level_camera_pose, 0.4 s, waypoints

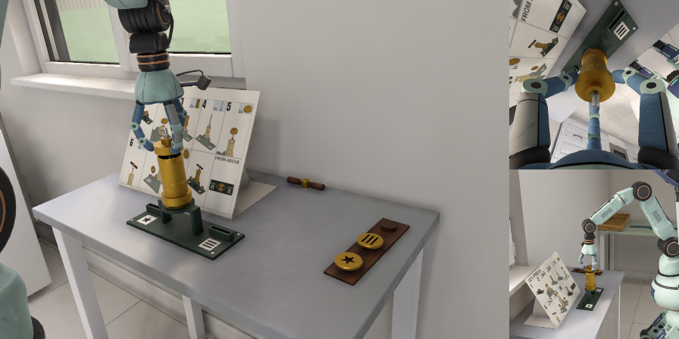R -200 262 797, 0 100 -1, -44 -1 -90, 53, tips 0 -34 146, 31 18 146, -29 17 146. Base. Camera 470, -3 39 92, 100 8 0
R450566449500600499456499410053t500500500i500500500m500500500 B500500500

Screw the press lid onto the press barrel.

R450570449500600500456500410039t500522492i473483488m527484487
